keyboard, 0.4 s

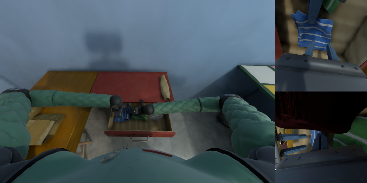R -78 763 366, -81 56 18, 59 72 36, 4. L -145 730 322, 0 100 0, -1 0 -100, 39. Base. Head 0 52. Camera 1435, 0 79 62, 100 0 0

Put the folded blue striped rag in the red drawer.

R> z2 L> d8 f34
